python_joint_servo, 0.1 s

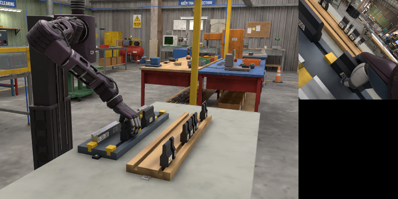R joints 64 87 -110 118 12 -35 85, 365 -358 46, 0 0 -100, 100 -9 0, 28, tips 12 19 105, 18 61 106, 3 58 106, -11 55 103, -23 56 92. Torso joints 774. Base. Camera 542 -1367 404, -10 97 -22, 99 11 2
arm.servo_j([1.117, 1.523, -1.926, 2.065, 0.207, -0.603, 1.479])
arm.gripper.move(0.028)
arm.move_thumb(0.012, 0.019, 0.105)
arm.move_index(0.018, 0.061, 0.106)
arm.move_middle(0.003, 0.058, 0.106)
arm.move_ring(-0.011, 0.055, 0.103)
arm.move_little(-0.023, 0.056, 0.092)
torso.move(0.774)
base.move(0.000, 0.000, 0.000)

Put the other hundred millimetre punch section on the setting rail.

arm.servo_j([1.127, 1.540, -1.918, 2.080, 0.239, -0.608, 1.445])
arm.gripper.move(0.044)
arm.move_thumb(0.012, 0.011, 0.104)
arm.move_index(0.017, 0.069, 0.105)
arm.move_middle(0.003, 0.066, 0.105)
arm.move_ring(-0.011, 0.067, 0.102)
arm.move_little(-0.023, 0.067, 0.092)
